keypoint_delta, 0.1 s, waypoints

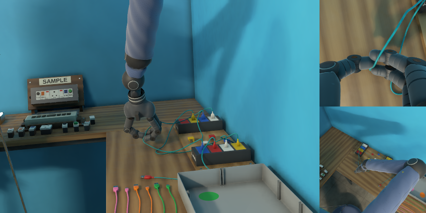R -86 499 1538, 7 92 40, 99 -1 -16, 0, tips 0 -8 159, 15 3 160, -15 8 160. Base. Camera 537, -2 24 97, 100 6 0

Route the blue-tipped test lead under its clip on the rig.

R500496500500500500500500500t500502499i500498499m500497499 B500500500
